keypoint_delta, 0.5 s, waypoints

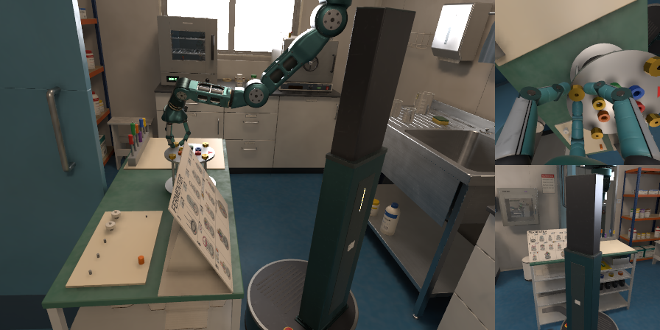R -270 481 1201, 0 100 0, 70 0 -72, 27, tips 0 -22 151, 18 10 151, -20 11 152. Base. Camera 655, 2 43 90, 100 -5 0

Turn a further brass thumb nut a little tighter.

R500468480495500500509500502t500498501i503501501m499501500
